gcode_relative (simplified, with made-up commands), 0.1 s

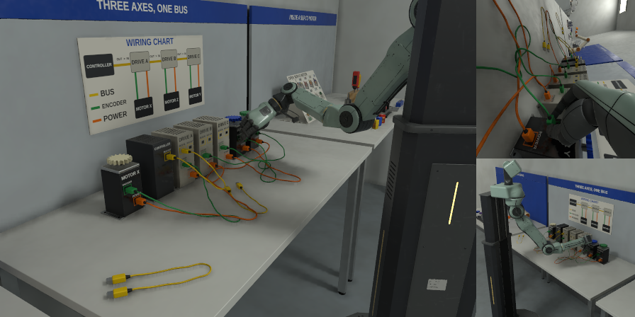R 480 540 97, 28 61 -74, -88 47 5, 5, tips 20 39 149, 22 73 150, 8 54 76, -13 52 67. Base. Camera -1031 438 521, 94 8 -32, 9 -100 0

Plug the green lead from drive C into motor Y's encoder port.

G91 G1 X0.6 Y1.4 Z-0.1 A0.0 B0.0 C0.0 S0.0
M100 (thumb) 0.3 8.3 -3.9
M100 (index) 1.7 -8.1 -3.9
